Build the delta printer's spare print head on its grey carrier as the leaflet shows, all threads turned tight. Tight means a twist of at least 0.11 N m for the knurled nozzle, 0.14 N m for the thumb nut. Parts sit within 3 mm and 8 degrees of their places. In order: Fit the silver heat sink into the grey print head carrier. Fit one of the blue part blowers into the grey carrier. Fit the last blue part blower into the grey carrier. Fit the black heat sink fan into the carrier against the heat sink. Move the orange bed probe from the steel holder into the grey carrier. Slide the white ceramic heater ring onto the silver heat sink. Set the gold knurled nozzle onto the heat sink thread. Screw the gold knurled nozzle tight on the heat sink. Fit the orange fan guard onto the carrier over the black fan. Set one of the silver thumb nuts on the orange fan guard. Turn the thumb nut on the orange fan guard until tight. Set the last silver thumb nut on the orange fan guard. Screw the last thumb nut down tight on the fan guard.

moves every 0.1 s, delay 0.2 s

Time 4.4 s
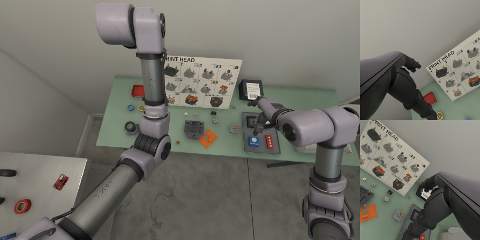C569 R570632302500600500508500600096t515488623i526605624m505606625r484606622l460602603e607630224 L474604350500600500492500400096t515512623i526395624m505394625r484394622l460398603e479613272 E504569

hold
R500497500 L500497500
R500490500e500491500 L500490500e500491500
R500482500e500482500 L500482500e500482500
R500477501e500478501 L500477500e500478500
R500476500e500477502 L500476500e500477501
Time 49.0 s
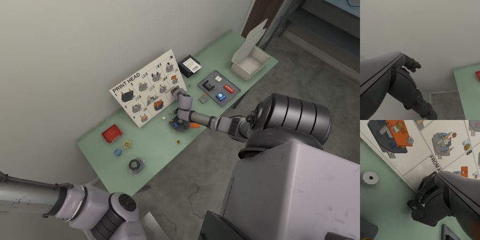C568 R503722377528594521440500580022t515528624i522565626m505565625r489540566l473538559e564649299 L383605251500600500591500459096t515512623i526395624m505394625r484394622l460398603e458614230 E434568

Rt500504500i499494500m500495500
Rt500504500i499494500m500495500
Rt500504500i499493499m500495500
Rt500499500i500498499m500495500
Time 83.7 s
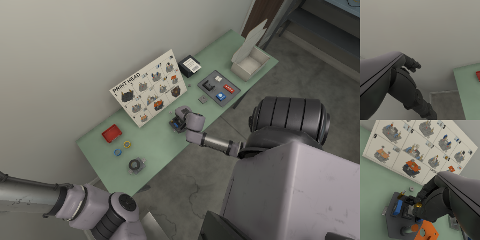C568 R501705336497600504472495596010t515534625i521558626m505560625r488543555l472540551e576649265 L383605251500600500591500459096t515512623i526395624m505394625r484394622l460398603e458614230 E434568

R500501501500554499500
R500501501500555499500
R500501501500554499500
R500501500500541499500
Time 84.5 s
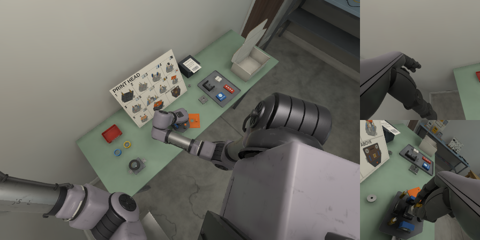C568 R501705336504600504583494555010t515534625i521558626m505560625r488543555l472540551e544654273 L384605251500600500591500459096t515512623i526395624m505394625r484394622l460398603e458614230 E434568

R502500500498503503500t501509497i500496498m500496498
R503500500496505504500t500499500i500501500m500500501
R502500500497505503500m500501500
Ri500501500
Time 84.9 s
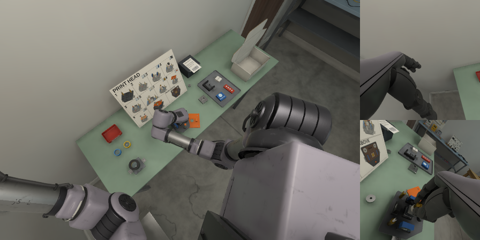C568 R502705336502600502585497553011t514533625i521558625m505560625r488543555l472540551e546654275 L383605251500600500591500459096t515512623i526395624m505394625r484394622l460398603e458614230 E434568

R500499500500501500500t501500500i500501500m500501499
R500499500500497500500t500499500i500502500m500502500
R499500500500478500500t500496500i501506500m500506500r500500501l500500501
R499501499500457500500t500493499i501509500m500508500r500499505l500499504
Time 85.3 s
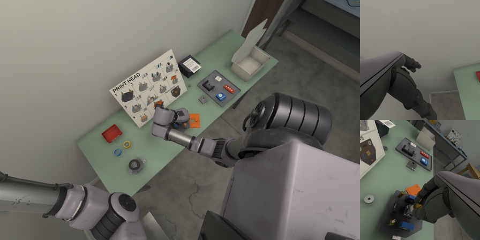C568 R502705336500600500586500550014t515531625i522560626m505562625r488543555l472540551e546654276 L383605251500600500591500459096t515512623i526395624m505394625r484394622l460398603e458614230 E434568

R501501499500447500500t500495499i501507500m500505500l500499504
R501500500500445501500i500503500r500499505l500499505
R500500500500444501500r500499505l500499504
R500500499501445501500m500499500r500499505l500499504
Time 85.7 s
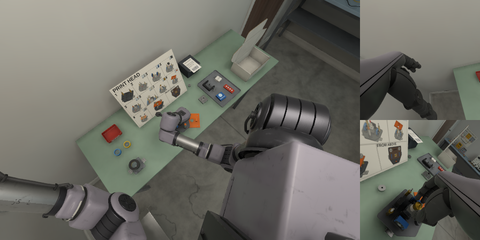C568 R501705336500600499540501592028t515526624i522568626m505569625r488542560l473539555e562653267 L383605251500600500591500459096t515512623i526395624m505394625r484394622l460398603e458614230 E434568

R500500499501445501500r500499504
R501499500500445501500
R501499500500445501500
R501499500500445501500t500501500
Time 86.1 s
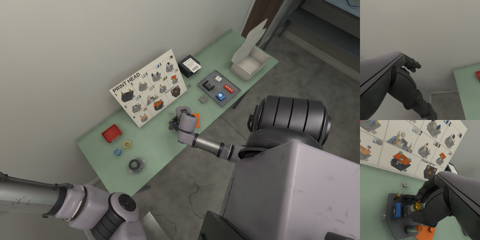C568 R502705336501600500460501592028t515525624i522568626m505568625r489540566l473538559e583647273 L384605251500600500591500459096t515512623i526395624m505394625r484394622l460398603e458614230 E434568

R501500499500444501500
R500499500499445501500
R500499500499444500500
R500499501499445500500
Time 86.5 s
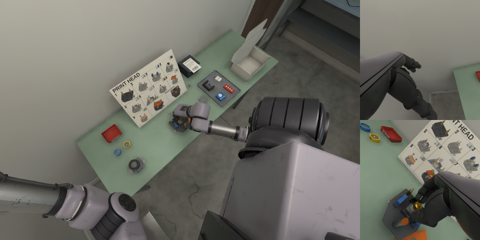C568 R502705335501600501406501533027t515526624i522568626m505568625r489540566l473538559e596637296 L383605251500600500591500459096t515512623i526395624m505394625r484394622l460398603e458614230 E434568

R500499500499445500500
R500498500499445500500
R500498500498444500500
R500499500498444500500
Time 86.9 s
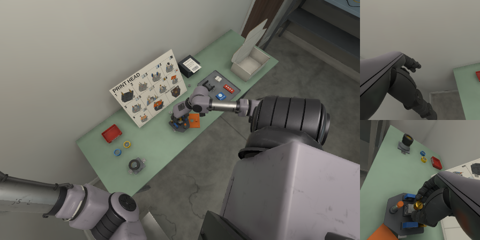C568 R502705335501600502411502454027t515526624i522568626m505568625r489540566l473538559e590631318 L384605251500600500591500459096t515512623i526395624m505394625r484394622l460398603e458614230 E434568

R499499500499445500500
R499499500499448500500
R499499500499467499500
R500499500499488498500
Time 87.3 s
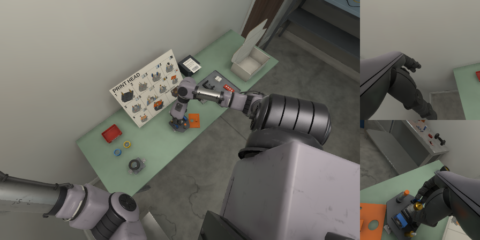C568 R502705336499600502474501404027t515526624i522568626m505568625r489540566l473538559e569640318 L384605251500600500591500459096t515512623i526395624m505394625r484394622l460398603e458614230 E434568

hold
hold
Rt500501500i500497500m500498500
Rt500504500i499494500m500495500
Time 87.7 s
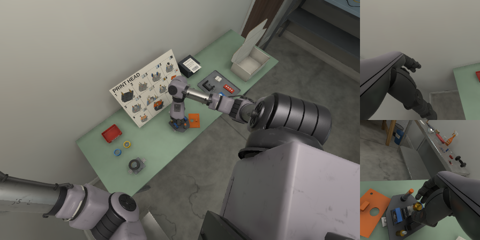C568 R502705336500600500493500400027t515526624i522568626m505568625r489540566l473538559e565641317 L383605251500600500591500459096t515512623i526395624m505394625r484394622l460398603e458614230 E434568

Ri499494500m500495500
Rt500504501i499493500m500495500
Rt500503501i499493500m500495500
Rt500504500i499493500m500495500
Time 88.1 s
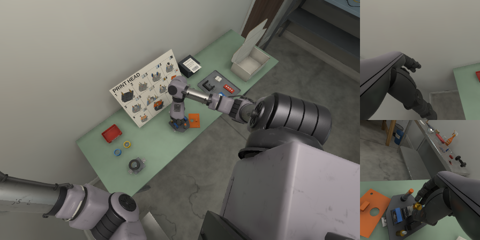C568 R502705336500600500493500400017t515530624i522561626m505562625r489540566l473538559e565641317 L383605251500600500591500459096t515512623i526395624m505394625r484394622l460398603e458614230 E434568

Rt500501499i500498499m500495500
Rm500494500
Rt501510498i499493498m500498499
Rt502517496i499490498m500496497r500500497l500500498
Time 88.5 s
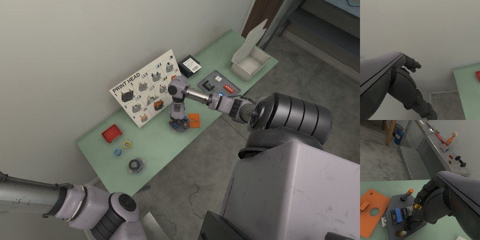C568 R502705336500600500493500400014t514529625i521558626m505557626r489540566l473538559e565641317 L383605251500600500591500459096t515512623i526395624m505394625r484394622l460398603e458614230 E434568

R500501500500504500500t502517496
R500501500501523500500m500495497r500500497l500500498
R500502500501543500500i499490496m500494497r500500497l500500498
R501502500500552501500t503517495i499490496m500493497l500500498
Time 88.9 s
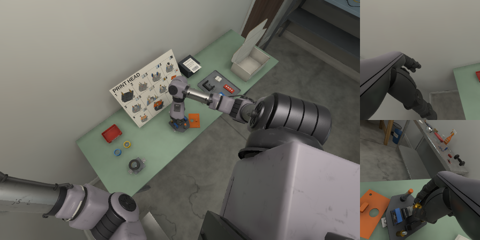C568 R502705336501600501478501402011t514532625i521557626m505558625r489540563l473538557e570640318 L383605251500600500591500459096t515512623i526395624m505394625r484394622l460398603e458614230 E434568

R500501500500554501500t503519494i499490496m500492496r500500497l500500498
R500501500500553501500t504520493r500500497l500500498
R500502500500554501500l500501498
R501502500501554501500i499490496r500501497l500501498
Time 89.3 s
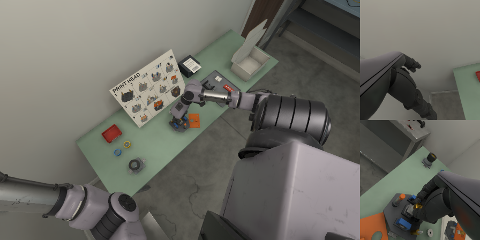C568 R502705335501600500415501447010t513532625i521556626m505558625r489540559l473538555e590631318 L383605251500600500591500459096t515512623i526395624m505394625r484394622l460398603e458614230 E434568

R500501499501555501500
R500501499501554501500t504518494i499489496m500491496l500501498
R500501500501554500500r500501499
R500501500501555500500
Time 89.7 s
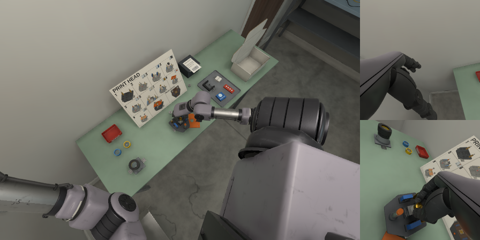C568 R502705336501600499403501524010t514532624i521557626m505558625r488541557l472539553e596637298 L383605251500600500591500459096t515512623i526395624m505394625r484394622l460398603e458614230 E434568

R499501500501555500500
R500501500501554499500
R500501500501554499500
R500501500501554499500
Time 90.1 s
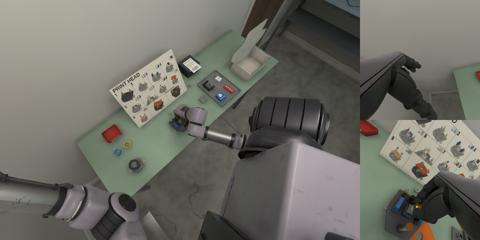C568 R502705336500600499451501587010t514532624i521557626m505558625r488542556l472540551e583647273 L383605251500600500591500459096t515512623i526395624m505394625r484394622l460398603e458614230 E434568

R500501500501555499500
R500501500501554499500
R500501500500555499500
R500501500500555499500
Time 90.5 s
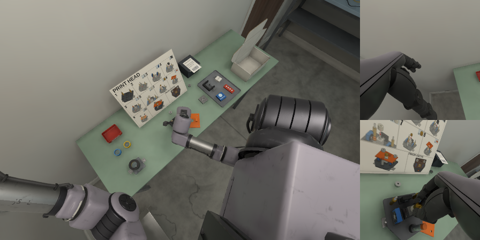C568 R502705336499600500528501596010t514532624i521557626m505558625r488542556l472540551e563652267 L383605251500600500591500459096t515512623i526395624m505394625r484394622l460398603e458614230 E434568

R501500499500551499500
R501500499500531499500
R500500499500511499500
R500500499499502499500
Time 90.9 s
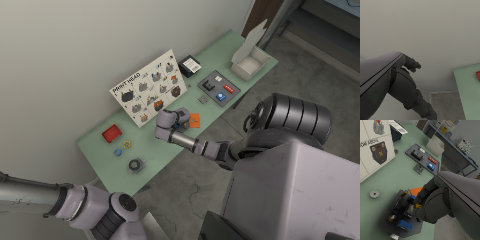C568 R502705336499600501582500557010t514532624i521557626m505558625r488542556l472540551e548654274 L383605251500600500591501459096t515512623i526395624m505394625r484394622l460398603e459614230 E434568

hold
hold
hold
hold
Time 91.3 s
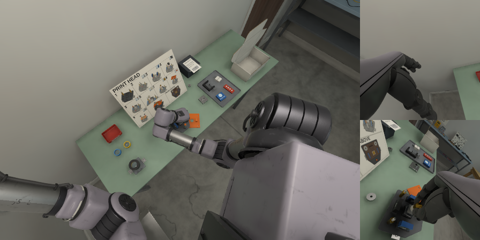C568 R502705336500600500583500556010t514532624i521557626m505558625r488542556l472540551e547654275 L383605251500600500591500459096t515512623i526395624m505394625r484394622l460398603e458614230 E434568

R500501500500503500500t502510497i500494498m500496498
R500501500500506500500t501500500i500499500m500499500
R500500500500505500500t500499500i500501500m500501500
R500500499500503500500
R500499500t500500499i500501500m500501500
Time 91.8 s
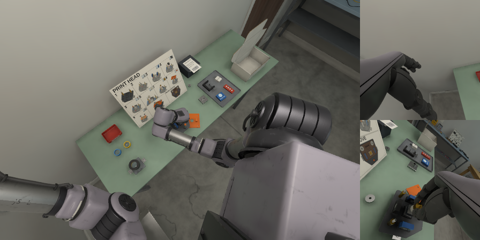C568 R502705336500600500586500551013t514530625i521558626m505559625r488542556l472540551e546654276 L383605251500600500591500459096t515512623i526395624m505394625r484394622l460398603e458614230 E434568

R500499500500497500500t500499500i500502500m500501500
R500500500500478500500t500496500i501506500m500505500
R500501499500457500500t500493500i501510499m500508500r500499505l500499504
R501501499500447500500t501495500
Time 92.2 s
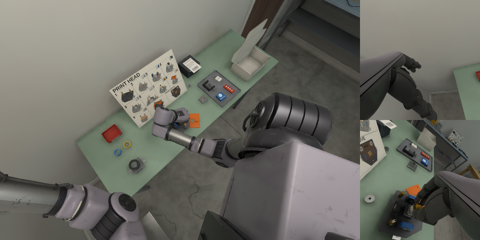C568 R501705336500600500579500561017t514529625i522560626m505561625r488542556l472540551e548654274 L383605251500600500591500459096t515512623i526395624m505394625r484394622l460398603e458614230 E434568

R500500499500444500500t501499500m500503500r500500506l500499505
R500500500500444501500i500501500r500499505l500499504
R500500500500444501500r500499505l500499504
R501500500501444501500
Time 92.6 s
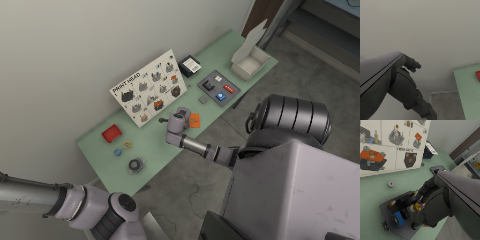C568 R501705336501600499512501599028t515525625i522569625m505568625r489541563l473538557e567652267 L383605251500600500591500459096t515512623i526395624m505394625r484394622l460398603e458614230 E434568

R501499499500446501500
R501499499500445501500
R500499500500445501500
R500499500499445501500
